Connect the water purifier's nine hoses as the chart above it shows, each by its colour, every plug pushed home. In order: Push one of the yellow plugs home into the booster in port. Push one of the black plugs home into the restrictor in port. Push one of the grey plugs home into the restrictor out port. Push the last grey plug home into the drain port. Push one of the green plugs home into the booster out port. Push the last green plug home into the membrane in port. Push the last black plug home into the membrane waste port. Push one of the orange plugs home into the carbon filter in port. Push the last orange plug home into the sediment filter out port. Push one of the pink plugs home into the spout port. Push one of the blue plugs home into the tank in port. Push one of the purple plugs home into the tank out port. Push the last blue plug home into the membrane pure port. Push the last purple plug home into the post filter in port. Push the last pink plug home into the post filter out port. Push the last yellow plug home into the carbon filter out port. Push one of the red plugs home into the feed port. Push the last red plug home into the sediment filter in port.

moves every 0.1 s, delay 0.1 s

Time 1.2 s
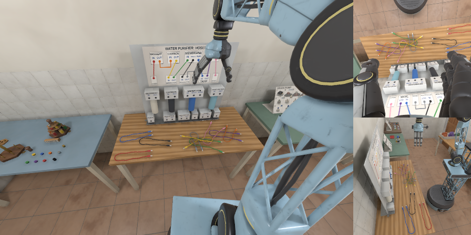C543 R545566400500600501400500507152t500408676i530590678m500590678r470590678e553508285 E504543

hold
R502509495
R506523486498501500500
R509535478497501500500
R510543475497501500500
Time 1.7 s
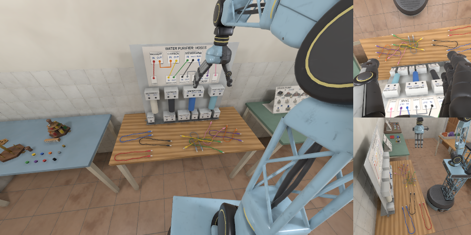C543 R546573396500600499400500508152t500408676i530590678m500590678r470590678e553507282 E504543

R510545474497501500500
R510545474497502501500
R511545474497502501500
R511545473496501500500
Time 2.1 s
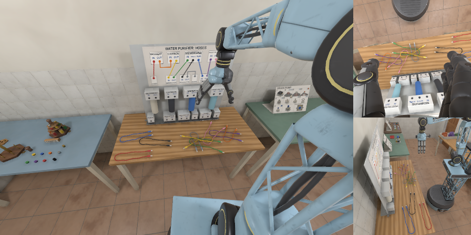C543 R551593385499600495401499511152t500408676i530590678m500590678r470590678e552506275 E504543

R510545473496501500500
R510545474497501500500
R511545474497502500500
R511545473497502500500
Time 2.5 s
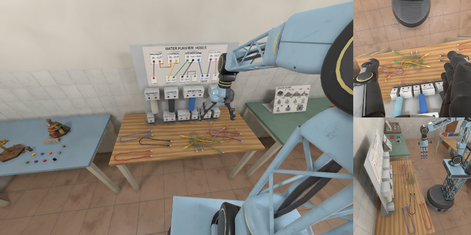C543 R555614373499599489401500512152t500408676i530590678m500590678r470590678e552505272 E504543

R510546473496501501500
R510545474496501501500
R511545474497501500500
R511545473497501500500
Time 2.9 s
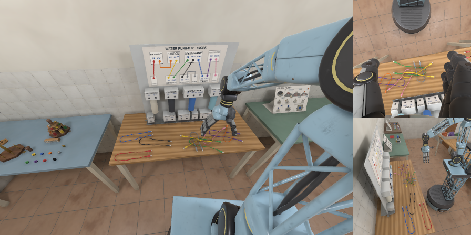C543 R560634361497599484401500515152t500408676i530590678m500590678r470590678e553506274 E504543

R509542475497501500500
R508536479498501500500
R506524486498501500500
R502510493
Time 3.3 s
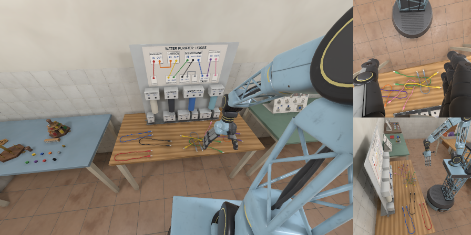C543 R564651351497598480401500516152t500408676i530590678m500590678r470590678e556507279 E504543

hold
R500499500
hold
hold
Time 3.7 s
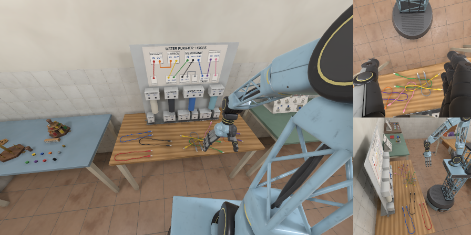C543 R564653350497598479401500516152t500408676i530590678m500590678r470590678e557507281 E504543

B501500501
B509500508
B523500519
R499501503500500500500 B537501531
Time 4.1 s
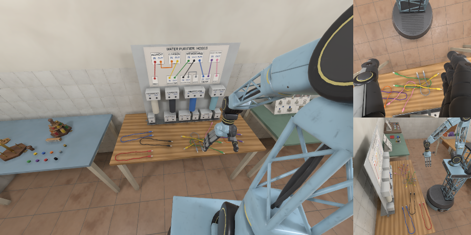C543 R564652351497598480401500517152t500408676i530590678m500590678r470590678e557507280 E503543

B547502541
B554502546
B557502547
R500500501 B556502547
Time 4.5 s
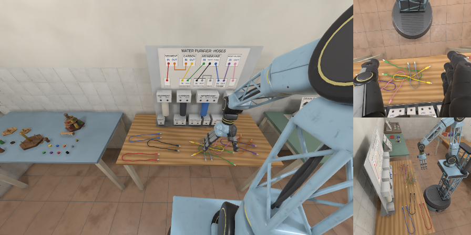C543 R564652351497598480401500517152t500408676i530590678m500590678r470590678e557507278 E504543

B551502543
B541502535
B527501523
B512500508
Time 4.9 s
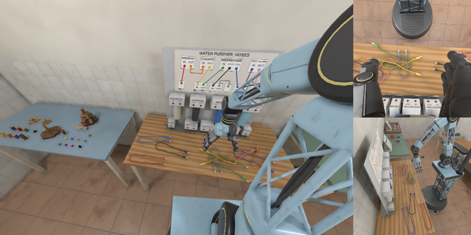C543 R564653350497598479401500516152t500408676i530590678m500590678r470590678e557507279 E504543

R501499497
hold
hold
hold
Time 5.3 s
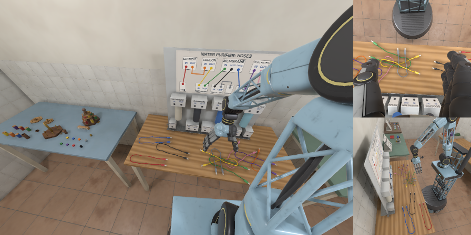C543 R564652351497598479401500517152t500408676i530590678m500590678r470590678e556507281 E504543

hold
hold
R500497500
R500491500e500491500
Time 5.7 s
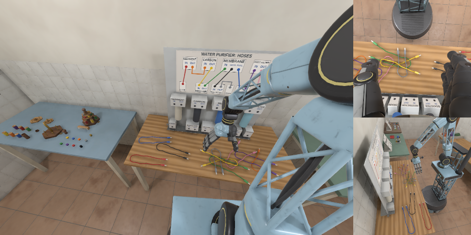C543 R564652351497598479401500517152t500408676i530590678m500590678r470590678e556507281 E504543

R500485500e501484502
R500480500e500479501
R500476500e499479497
R500475500e499479497
